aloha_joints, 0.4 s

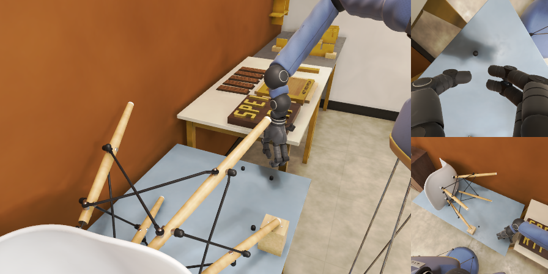R joints 96 91 -138 127 -53 -26 13, 348 -551 116, 2 -1 -100, -26 97 -2, 28, tips 0 -26 159, 15 24 160, -15 24 160. Torso joints 755. Base. Camera 686 528 889, -5 -86 -51, -100 6 0
[1.671, 1.588, -2.413, 2.213, -0.930, -0.446, 0.219, 0.18, 0.000, -0.026, 0.159, 0.015, 0.024, 0.160, -0.015, 0.024, 0.160, 0.755, 0.000, 0.000, 0.000]

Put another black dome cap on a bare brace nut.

[1.581, 1.554, -2.454, 2.120, -0.791, -0.387, 0.133, 0.18, 0.000, -0.026, 0.159, 0.015, 0.024, 0.160, -0.015, 0.025, 0.160, 0.755, 0.000, 0.000, 0.000]
